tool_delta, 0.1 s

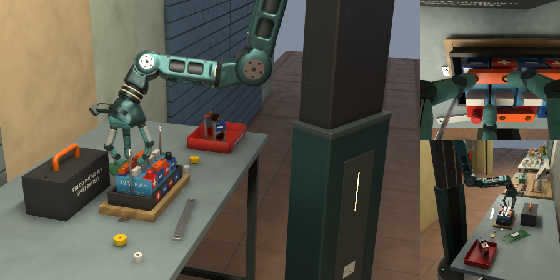R -208 544 1339, 0 100 0, 74 0 67, 45, tips 0 -28 152, 28 16 152, -28 16 152. Base. Camera 1450, 0 35 94, 100 0 0

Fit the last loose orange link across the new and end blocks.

R501499500500500500492t500505500i496498500m503499500 B500500500
